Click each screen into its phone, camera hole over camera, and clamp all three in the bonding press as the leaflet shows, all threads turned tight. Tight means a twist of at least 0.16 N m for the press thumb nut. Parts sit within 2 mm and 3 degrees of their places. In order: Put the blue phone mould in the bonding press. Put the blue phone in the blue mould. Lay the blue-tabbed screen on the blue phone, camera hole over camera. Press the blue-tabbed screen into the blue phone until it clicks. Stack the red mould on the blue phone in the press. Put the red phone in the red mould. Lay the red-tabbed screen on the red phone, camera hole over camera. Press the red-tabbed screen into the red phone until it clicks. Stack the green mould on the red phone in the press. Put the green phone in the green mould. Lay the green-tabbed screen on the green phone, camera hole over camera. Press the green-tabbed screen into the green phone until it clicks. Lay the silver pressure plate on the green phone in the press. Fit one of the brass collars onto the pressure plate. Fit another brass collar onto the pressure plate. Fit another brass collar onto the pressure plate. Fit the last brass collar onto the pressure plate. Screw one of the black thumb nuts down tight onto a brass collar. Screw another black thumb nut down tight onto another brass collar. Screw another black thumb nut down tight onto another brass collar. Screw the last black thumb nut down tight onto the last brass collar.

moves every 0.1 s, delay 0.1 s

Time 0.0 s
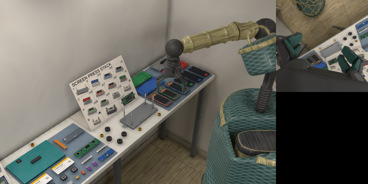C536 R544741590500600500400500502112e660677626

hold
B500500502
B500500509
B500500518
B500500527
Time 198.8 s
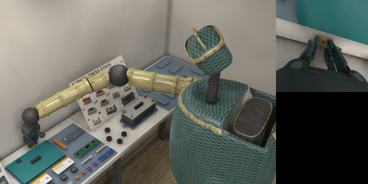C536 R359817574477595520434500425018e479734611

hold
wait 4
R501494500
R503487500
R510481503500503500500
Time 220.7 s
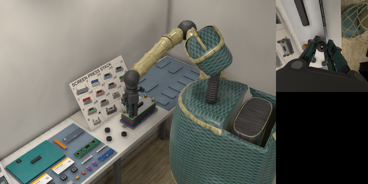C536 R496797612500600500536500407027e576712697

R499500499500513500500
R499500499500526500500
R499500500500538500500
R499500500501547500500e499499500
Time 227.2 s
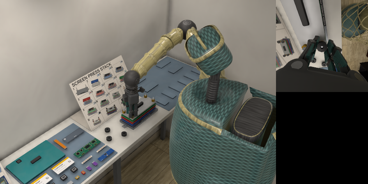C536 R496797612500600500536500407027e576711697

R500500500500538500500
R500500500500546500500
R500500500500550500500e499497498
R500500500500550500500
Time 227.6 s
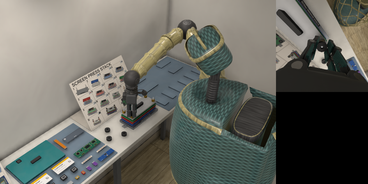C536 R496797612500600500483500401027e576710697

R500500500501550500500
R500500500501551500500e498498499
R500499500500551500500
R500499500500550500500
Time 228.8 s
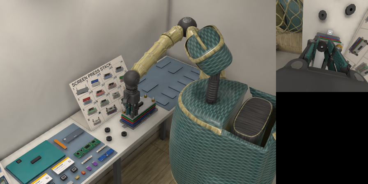C536 R496797612500600500443500582027e576705695

R500499500501551500500
R500499500501550500500
R500499500501550500500e499495498
R500499500501551500500
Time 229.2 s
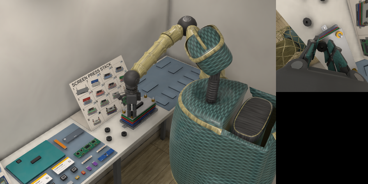C536 R496797612500600500516500599027e576703695

R500499500501551500500
R500499500501550500500e497495497
R499499500501550499500
R499499500501550499500
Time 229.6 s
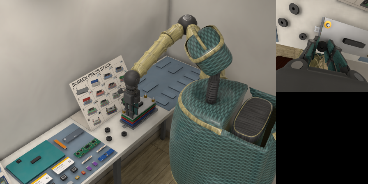C536 R496798612500600500574501567027e576702695

R499499500501550500500e497495497
R499499500501543499500
R499499500501533499510
R499499500501511500500
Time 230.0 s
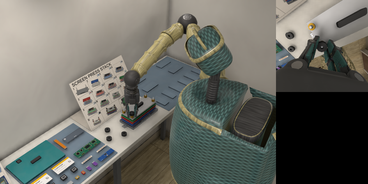C536 R496798612500600500600500497027e575699694

R500499499500486499500
R501500499500466499500
R500500500500455500500e500507502
R500500500500450500500
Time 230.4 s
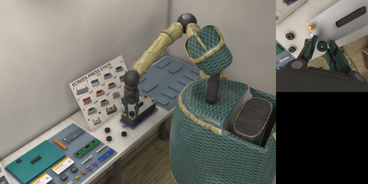C536 R496797612500600500597500524037e575700694

R500500500500450500500
R500501499500450500500e500508502
R500500499500449500500
R500500500499449499500
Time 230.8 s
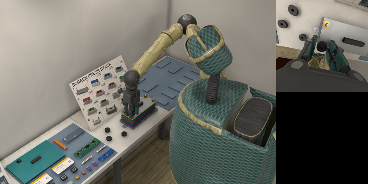C536 R495797612500600500562500578037e575702695

R500500500499450499500
R500500499500450500500e501506502
R500500499500450500500
R500500500500450500500
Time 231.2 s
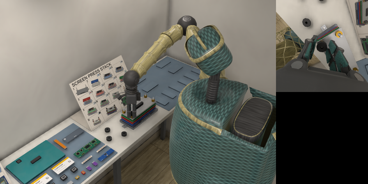C536 R495797612500600500491500600037e575704695

R500499500499450500500e501505501
R500499499499449500500
R500500500500449500500
R500500500500450500500e500505501
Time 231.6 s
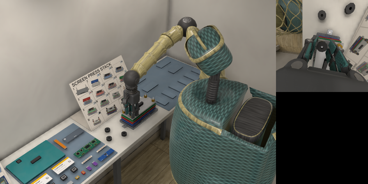C536 R495797612500600500419500558037e576706696

R500500499500450500500
R500500500500450500500
R500500500500449500500e500505501
R500500499500449500500
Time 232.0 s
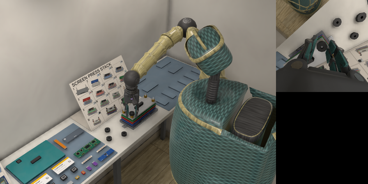C536 R496797612500600500401500486037e576708696

R500500499500450500500
R500500500500450499500e499506501
R500500500500450499500
R499500500499450500500
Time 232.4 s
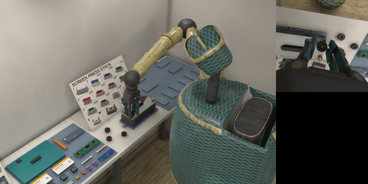C536 R496798612500600500438500422037e576710697

R499499499499449500500
R500500499500449500500e500504501
R500500499500455500500
R500500500500464500479
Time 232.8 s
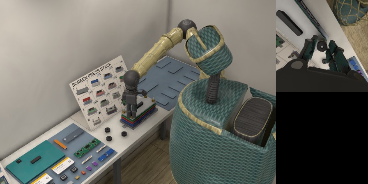C536 R495797612500600500500500400037e576711697

R500499500500477500500
hold
hold
R500500500500500500500
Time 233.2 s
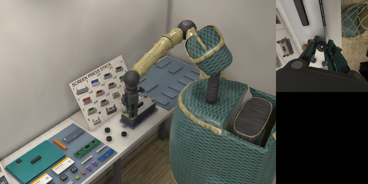C536 R496798612500600500536500407027e576711697

hold
hold
R500500500500512500500
R500500500500526500500e500501500
R500500500501538500500
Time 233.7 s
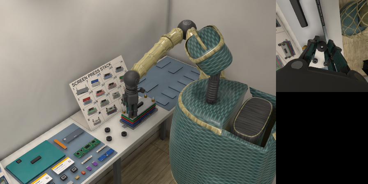C536 R495798612500600500524500403027e576711697

R500500500501546500500
R500500500501550500500e499498499
R500500500501550500500
R500500500501550500500
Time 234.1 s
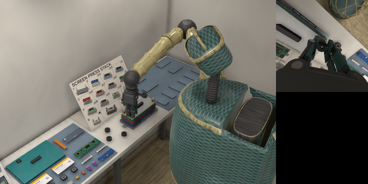C536 R495798612500600500456500410027e576710697

R500500500501551500500e499496499
R500500500501551500500
R500499500501550500500
R500499499501550500500e497496498
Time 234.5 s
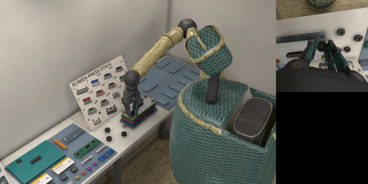C536 R496798612500600499403499474027e576708697

R500499499501550499500
R500499499501551499500
R500499499501551499500e497496498
R500499499500550499500
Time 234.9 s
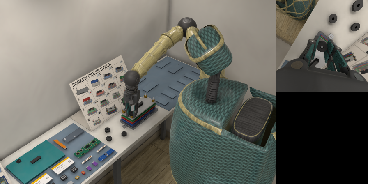C536 R496798612500600500408500539027e576707696

R500499499500550500500
R500499499500551500500e498497498
R499499499500551500500
R499499499500550500500
